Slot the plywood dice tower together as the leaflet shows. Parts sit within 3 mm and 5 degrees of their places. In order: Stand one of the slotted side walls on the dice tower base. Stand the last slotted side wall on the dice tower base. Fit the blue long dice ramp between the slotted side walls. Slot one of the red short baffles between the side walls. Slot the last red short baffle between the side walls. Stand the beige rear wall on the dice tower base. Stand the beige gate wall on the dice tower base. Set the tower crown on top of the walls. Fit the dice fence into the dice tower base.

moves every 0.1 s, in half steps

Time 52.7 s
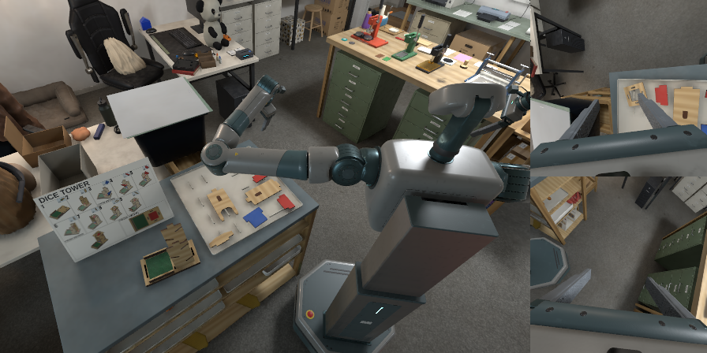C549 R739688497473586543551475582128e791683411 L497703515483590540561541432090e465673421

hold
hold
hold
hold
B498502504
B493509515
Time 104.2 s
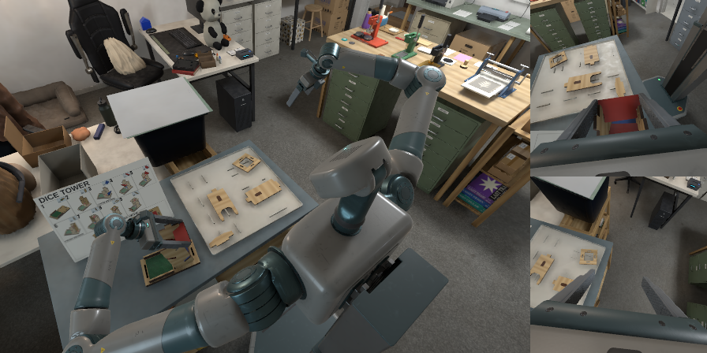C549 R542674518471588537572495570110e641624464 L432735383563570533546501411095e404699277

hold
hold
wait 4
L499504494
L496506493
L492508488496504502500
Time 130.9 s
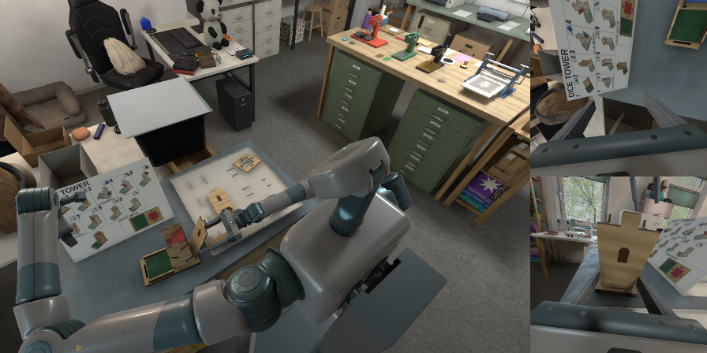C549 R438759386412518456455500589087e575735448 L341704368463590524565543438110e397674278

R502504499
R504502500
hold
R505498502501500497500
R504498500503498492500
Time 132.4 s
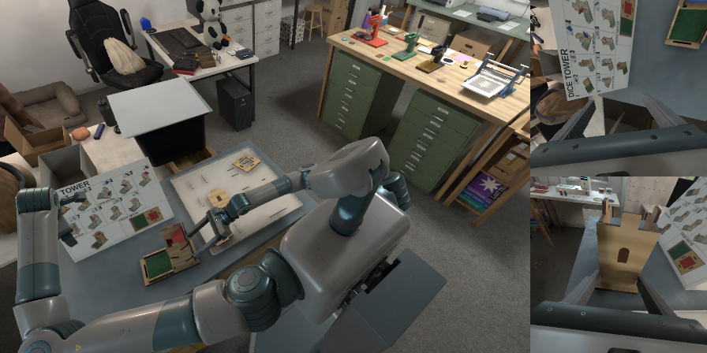C549 R433760383427558464455500590087e557726449 L341704368463590524565543438110e397674278

hold
R502498499
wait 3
R503498501500500500500
hold
R504500500
R504502500500500500505
R502502499
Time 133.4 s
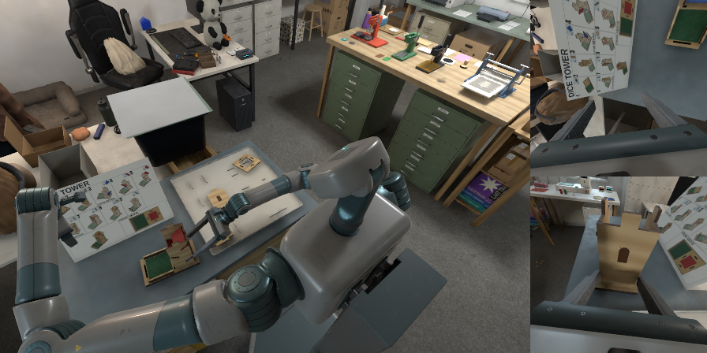C549 R433761383427558464455500589087e556726449 L341704367463590524565543438110e397674278

R502504499500500500510
hold
hold
hold
hold
R502496499500500500490
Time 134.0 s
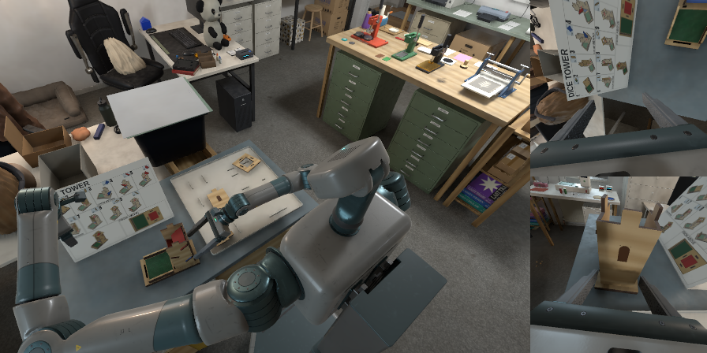C549 R433761383427558464455500589097e556726449 L341704368463590524565543438110e397674278

hold
hold
hold
hold
R502498499500500500514
hold
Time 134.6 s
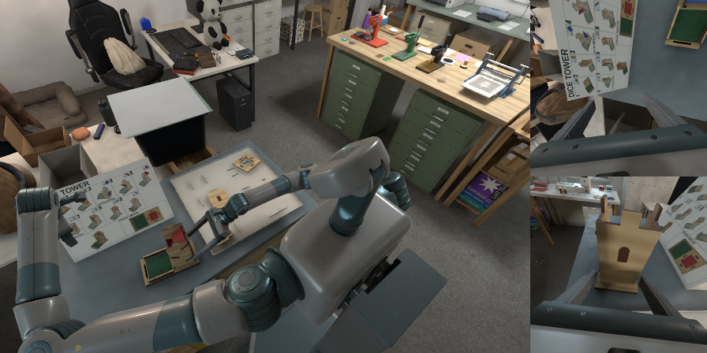C549 R433761383428558464455500589101e556726449 L341704368463590524565543438110e397674278

hold
R504498500
hold
hold
R511494504 L514506506500498496493
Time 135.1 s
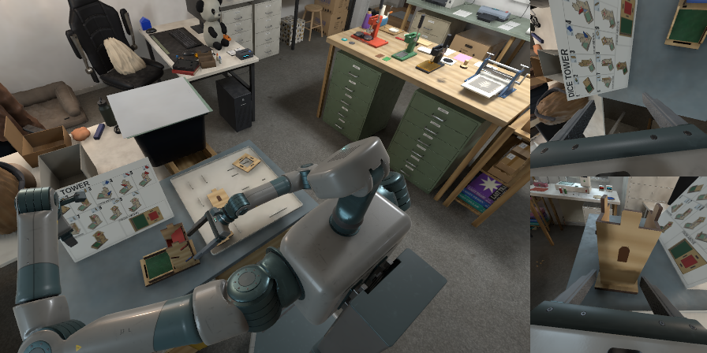C549 R433761383428559464455500589101e556726449 L341704368463590524565543438108e397674278

R522490509e514490515 L527520518500494491500
R543480523500502500500e534488528 L549538538500490482500
R562472538502506499500e552486536 L568554555499484476500
R578462557501510497500 L585564569498480470500
R590454571501516497500 L596568579497476468500
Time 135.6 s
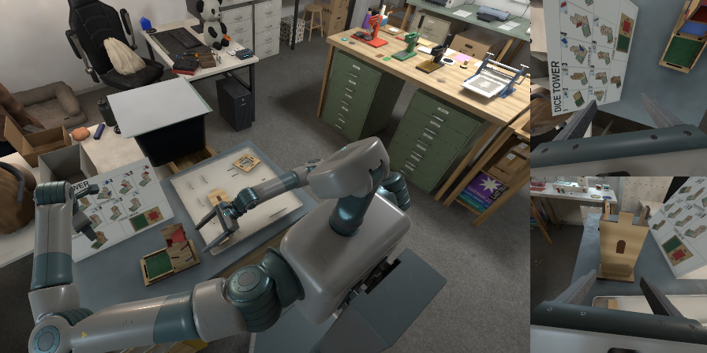C549 R443756390427559467459500591101e564724454 L352713377475595521576533444103e396678286

R594452584502520495500 L602568583496474466500
R595450591501524493500e593474542 L605564583494474465500
R595450598501528493500e592466543 L609558582489472465500
R590450602503530492500 L613554582487472466500e506516605
R588452608503530492500 L617550580484472468500e506500600
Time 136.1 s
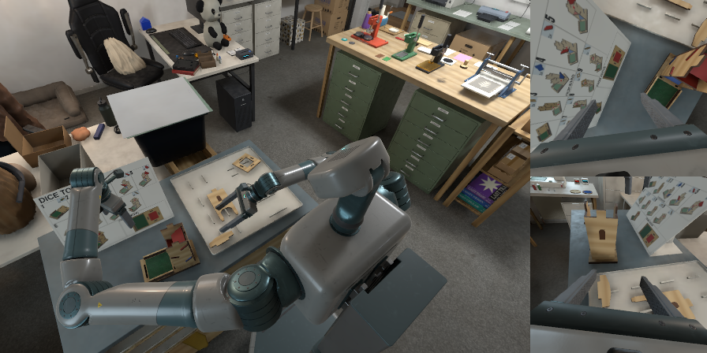C549 R461747409425563481476501597101e583719463 L373726394495599512591509459103e397685305

R587450610502532490500 L619546576482470469500e507488597
R586452611502532490500 L624542572478470471500e510484600
R584450612502532490500 L626538571477468473500e514482603
R583450615503532492500 L627536568474468475500e519482609
R583450615503532492500 L627532565473468478500e523478612
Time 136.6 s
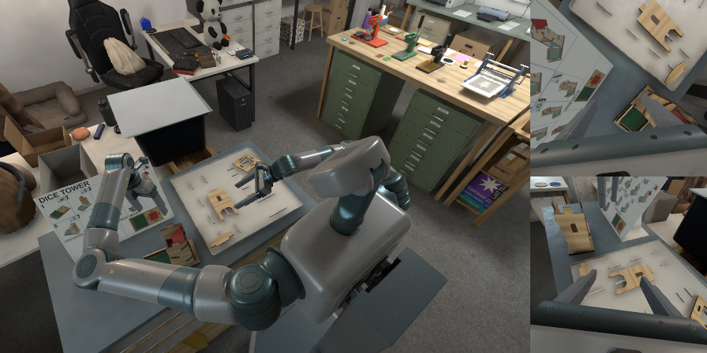C549 R478737432426568498498500600101e601709469 L398735409514599497597486481103e399682324

R584450612503532492500 L627530565470468481500e532484616
R584448612503532492500 L627528564469468484500e538482620
R587448609502530490500 L627530564467468488500e549490623
R587448609502528490500 L626530562466468490500e556486628
R587448609503528492500 L624532563465470493500e568494629
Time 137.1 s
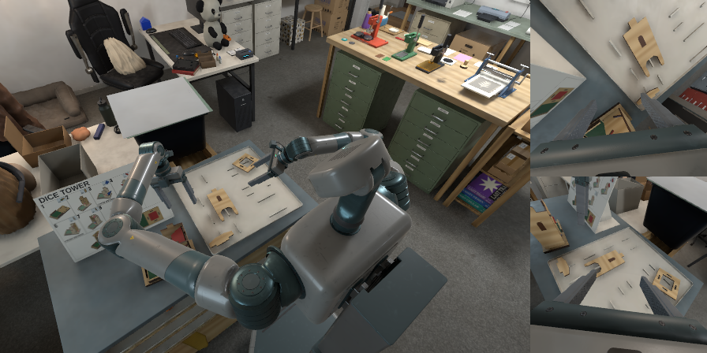C549 R495727455432572514519499598101e618697473 L423742422526594479596475508103e406679348

R588446608503528492500 L621534562465470498500
R589446605503528492500 L620538560462470501500e593508630
R588446603503528492500 L617542557462470506500e604508629
R588444603503526492500 L608548553464470509500e612512623
R590444602503526492500 L600554548466470513500
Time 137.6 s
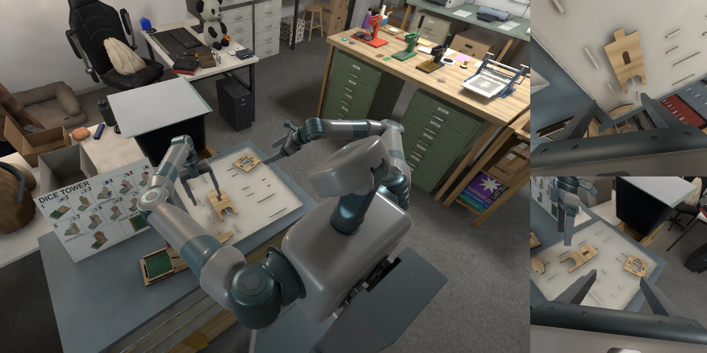C549 R513717477440575527537496593101e634684472 L446751434531587461592482534103e424680373

R590444602503524492500 L591560537467472515500
R588444599503524492500 L579562527468474516500
R586444595502524495500 L560556517474478515500
R581446589502524495500 L542544508481484512500
R566456572502520495500 L523526502
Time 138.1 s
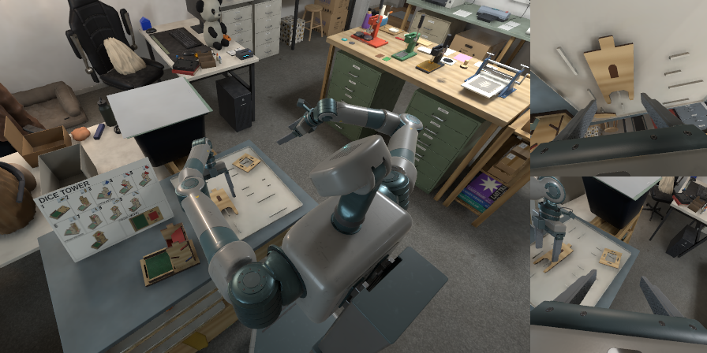C549 R530706497448577537552493585101e646675468 L460762440531581450586498550103e447686390

R549466552
R529480530501508497500
R513488513
hold
hold
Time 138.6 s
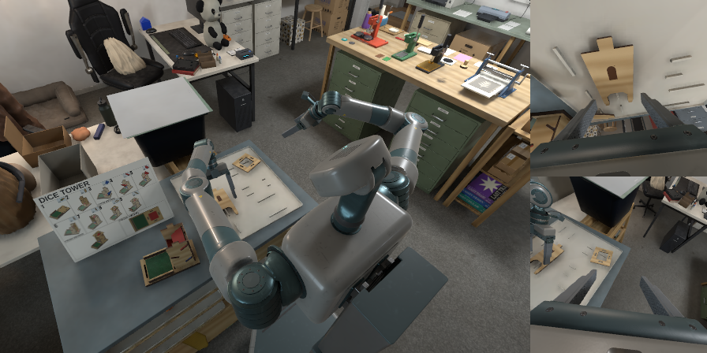C549 R535703503451578540555492583101e649672466 L460763440530581449586500551103e450687391

hold
hold
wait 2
R496496493 L498498492
R495496494 L497498490
R495496494
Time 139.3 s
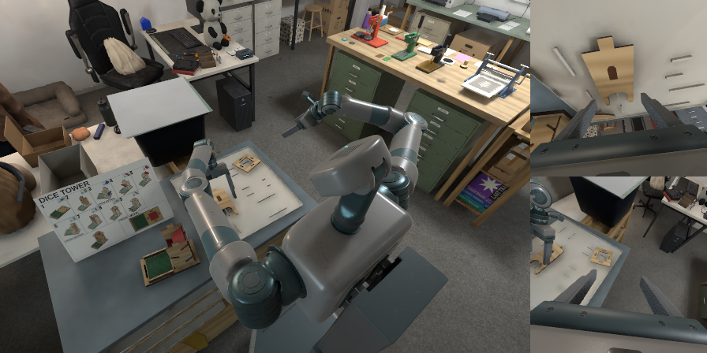C549 R535703502451578540556492583101e649672466 L460763440530581449586500551103e449687391

hold
hold
R500498496
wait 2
L501500493
L500504491
L502506490
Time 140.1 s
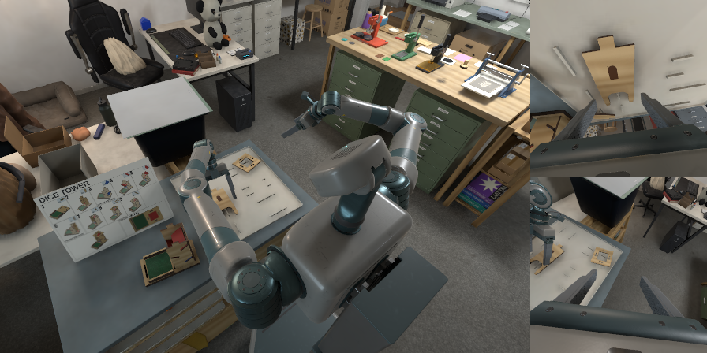C549 R535703502451578540555492583101e649672467 L460764439530581449586500551103e449688390

L502508490
L502510490501500502500
L502512490
L502512490
L504510489
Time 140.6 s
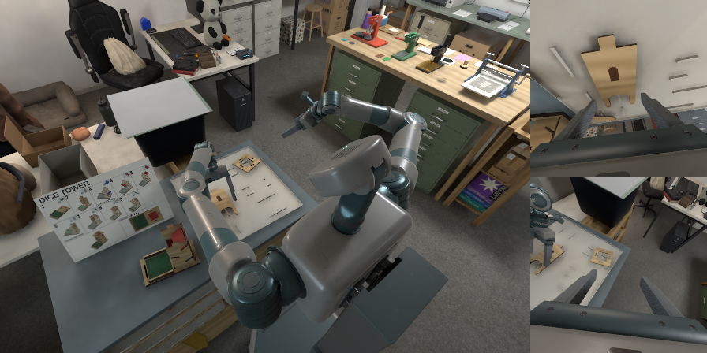C549 R535703502451578540555492583101e649672467 L460766438530581450586500551103e448689389

L504510491500498500500
L503510492
L503512492
L501512493
L501512493
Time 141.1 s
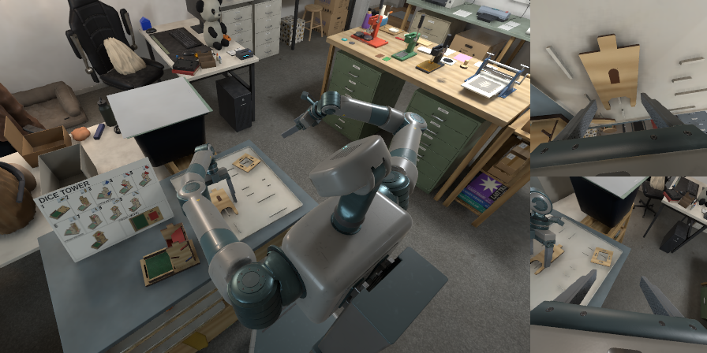C549 R535703502451578540555492583101e649672467 L461769437530581450586500552103e448691389

L502510495
L502506495
hold
hold
L500498496500500500460
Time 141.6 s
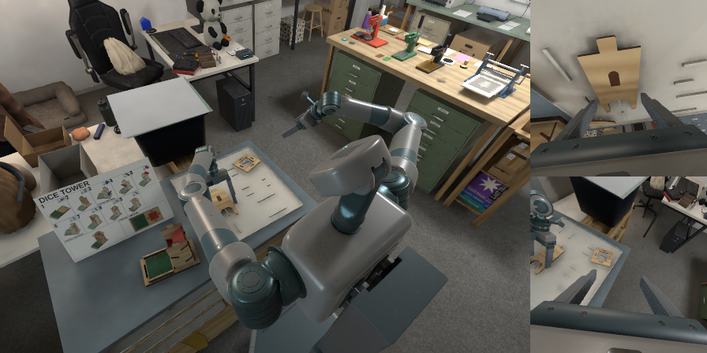C549 R535703502451578540556492583101e649672467 L461770437530581450586500552103e448691389

L500498496500500500460
L502498495500500500460
L502498495500500500490
L501498493500500500490
L499498494500500500490
hold
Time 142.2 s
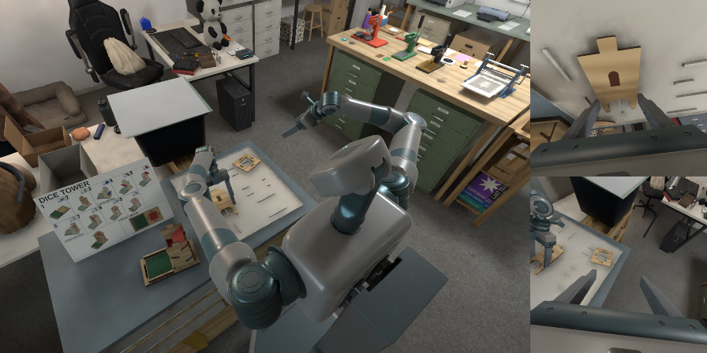C549 R535703502451578540555492583101e649672467 L461771437530581450586500552087e448691389

L500498496
hold
hold
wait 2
L502486495
L501472493502502499500
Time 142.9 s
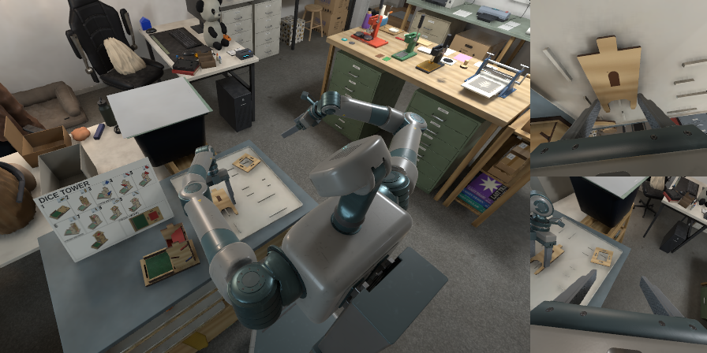C549 R535703502451578540555492583101e649672467 L461770437530581449586501552087e448691389

L500444491503502496500
L498420487507504492500
L495396478513508482500e418448458
L494380465518512473500e403438442
L492370453523516466500
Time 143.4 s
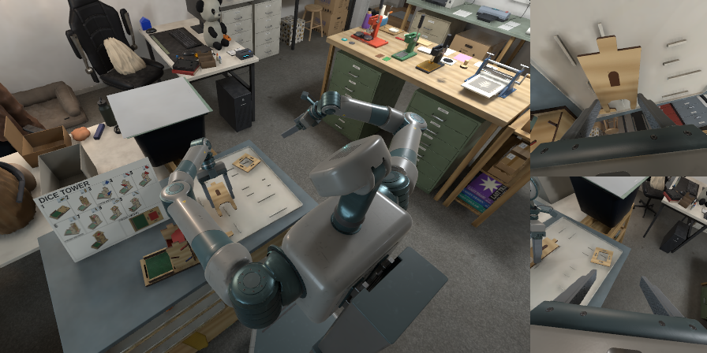C549 R535703502451578540555492583101e649672467 L460755435533582453588491547087e434683382

L492366444527518461500
L488366437529520460500
L484370429532520461500
L479374423533520463500
L474378419536520464500
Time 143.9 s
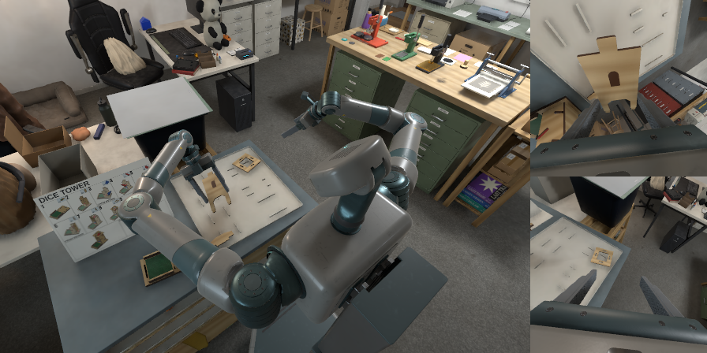C549 R534703502451578540555492583101e649672466 L458729423548580465587461530087e413674362

L466384416536518464500
L461392414538518465500
L454402414539518467500
L449412414540518468500
L445422414541518470500
